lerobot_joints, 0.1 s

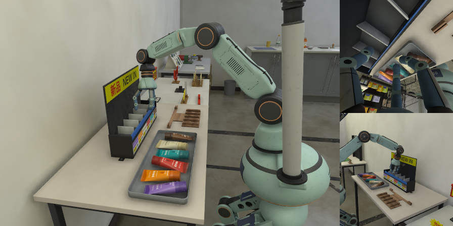R joints 9 31 73 16 77 146, 527 -21 160, -14 26 -95, -94 -34 4, 44, tips 0 -63 147, 14 8 149, -9 5 147. Torso joints 209. Base. Camera 29 900 567, 35 -85 -39, -93 -38 -1
{"j1.pos": 8.8, "j2.pos": 31.2, "j3.pos": 73.2, "j4.pos": 15.8, "j5.pos": 76.7, "j6.pos": 146.4, "grip.pos": 31, "thumb_x.pos": 0.0, "thumb_y.pos": -63.4, "thumb_z.pos": 147.3, "index_x.pos": 13.9, "index_y.pos": 7.9, "index_z.pos": 148.9, "middle_x.pos": -8.5, "middle_y.pos": 5.4, "middle_z.pos": 146.6, "t1.pos": 208.8, "forward.pos": 0.0, "left.pos": 0.0, "turn_left.pos": 0.0}

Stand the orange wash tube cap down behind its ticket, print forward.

{"j1.pos": 2.7, "j2.pos": 28.1, "j3.pos": 75.8, "j4.pos": 11.7, "j5.pos": 79.1, "j6.pos": 143.4, "grip.pos": 29, "thumb_x.pos": 0.0, "thumb_y.pos": -64.5, "thumb_z.pos": 146.9, "index_x.pos": 9.9, "index_y.pos": 5.7, "index_z.pos": 147.2, "middle_x.pos": -8.2, "middle_y.pos": 4.8, "middle_z.pos": 146.5, "t1.pos": 208.8, "forward.pos": -0.1, "left.pos": 0.0, "turn_left.pos": 0.0}
